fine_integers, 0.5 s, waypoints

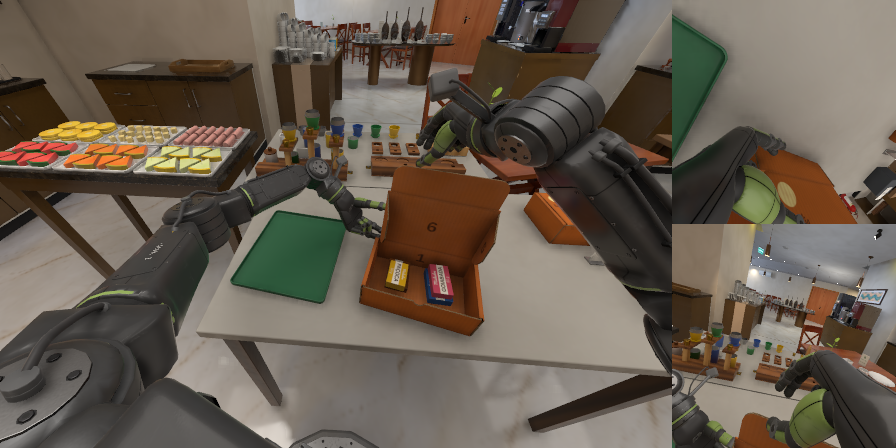R 558 69 1133, 30 47 -83, 92 10 38, 31, tips 15 24 125, 24 70 125, 7 70 126, -10 40 66, -21 39 60. L 590 122 910, -5 -100 -2, -12 -2 99, 94, tips 15 8 124, 23 -101 126, 6 -101 125, -10 -40 66, -21 -39 60. Base. Head 25 42. Camera 100 36 1340, 67 31 -67, 42 -91 0
55834,6856,113262,-18634,-22784,-8810,3121,1500,2370,12457,2358,6954,12529,660,7029,12572,-965,4002,6586,-2074,3902,5957,59016,12240,91025,15892,-1382,568,9396,1456,750,12435,2345,-10148,12573,649,-10143,12513,-975,-4012,6589,-2104,-3877,5977,0,0,0,4347,7338

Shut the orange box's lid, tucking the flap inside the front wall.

55754,6699,113313,-18628,-22797,-8797,3162,1561,2338,12483,2356,7001,12603,658,7033,12568,-969,4005,6585,-2048,3902,5969,59075,12006,91002,15886,-1379,572,9356,1462,744,12438,2339,-10147,12591,641,-10146,12586,-981,-4013,6558,-2090,-3918,5940,2,14,3,4321,7342
